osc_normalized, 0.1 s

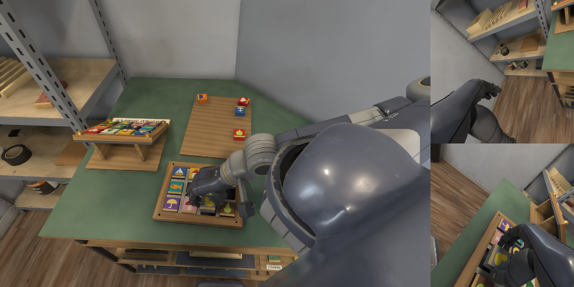R 282 -205 62, 0 0 -100, 75 67 0, 38, tips 15 19 124, 23 72 125, 7 72 125, -10 43 56, -22 42 51. L 373 340 204, 0 0 -100, -100 0 0, 96, tips 15 12 123, 21 -106 124, 4 -106 125, -13 -107 122, -28 -104 102. Base. Head -43 49. Camera 89 -53 590, 48 -45 -76, -68 -73 0

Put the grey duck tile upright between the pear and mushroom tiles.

[-0.002, 0.004, -0.006, 0.004, 0.006, 0.001, 0.53, 0.000, 0.000, 0.000, 0.000, 0.000, 0.000, 0.000, 0.000, 0.000, 0.000, 0.000, 0.000, 0.000, 0.000, 0.000, 0.000, 0.002, -0.001, 0.000, 0.000, 0.000, -1.00, 0.000, 0.000, 0.000, 0.000, 0.000, 0.000, 0.000, 0.000, 0.000, 0.000, 0.000, 0.000, 0.000, 0.000, 0.000, 0.000, 0.000, 0.000, 0.000, 0.000]
